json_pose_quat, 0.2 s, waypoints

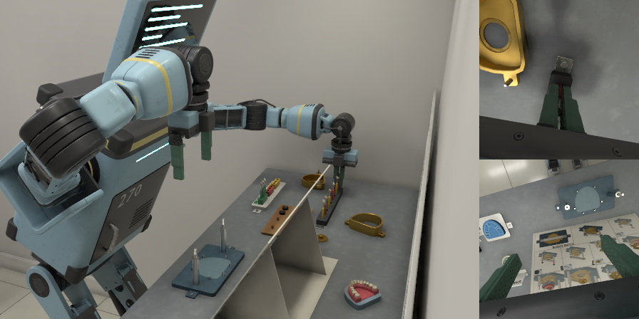R 340 -135 334, 0 0 -100, 0 100 0, 110. L 514 576 42, 0 1 -100, 100 2 0, 5. Base. Camera 795 -964 693, -36 86 -35, 92 39 0
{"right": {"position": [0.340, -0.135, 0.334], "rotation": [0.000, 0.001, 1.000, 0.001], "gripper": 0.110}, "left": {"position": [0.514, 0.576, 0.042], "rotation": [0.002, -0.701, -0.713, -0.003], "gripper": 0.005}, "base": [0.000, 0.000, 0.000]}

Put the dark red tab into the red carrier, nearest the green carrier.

{"left": {"gripper": 0.000}}
